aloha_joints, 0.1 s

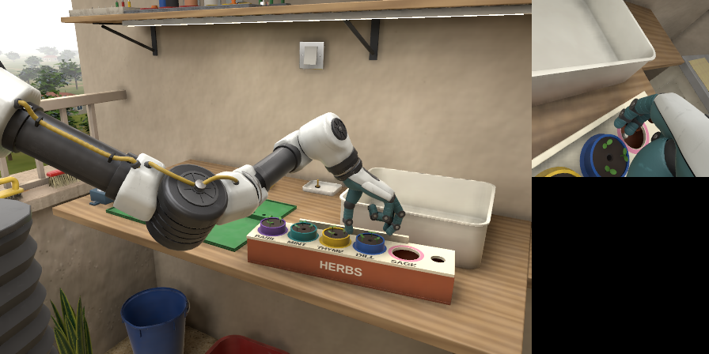R joints 19 55 73 22 -77 56, 420 -696 108, -2 1 -100, 36 -93 -1, 65, tips 15 7 124, 24 87 126, 6 87 125, -10 40 66, -21 39 59. Torso joints 402. Base. Camera -395 -735 479, 90 29 -31, 30 -95 -1
[0.327, 0.961, 1.273, 0.376, -1.349, 0.969, 0.68, 0.015, 0.007, 0.124, 0.024, 0.087, 0.126, 0.006, 0.087, 0.125, -0.010, 0.040, 0.066, -0.021, 0.039, 0.059, 0.402, 0.000, 0.000, 0.000]

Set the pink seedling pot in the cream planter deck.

[0.223, 1.011, 1.472, 0.448, -1.401, 1.013, 0.68, 0.015, 0.007, 0.124, 0.024, 0.087, 0.126, 0.006, 0.087, 0.125, -0.010, 0.040, 0.066, -0.021, 0.039, 0.059, 0.402, 0.000, 0.000, 0.000]
